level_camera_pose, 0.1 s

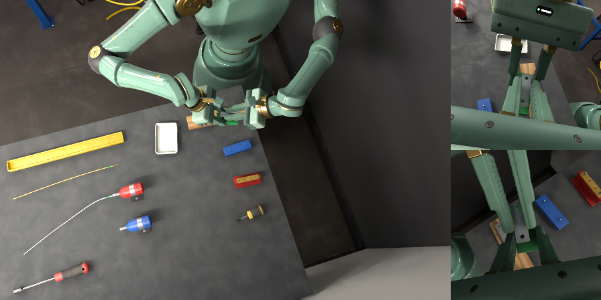R 34 1052 420, 58 81 -6, -9 0 -100, 30. L 55 1021 419, -77 63 8, 10 0 99, 15. Camera 2029, 4 96 28, 100 -4 0
R508763355558581494491500400030 L514755355423563508510500599015

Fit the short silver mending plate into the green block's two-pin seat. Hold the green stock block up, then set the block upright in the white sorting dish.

R508763355559581494491499400000 L514756355423563507509500600000
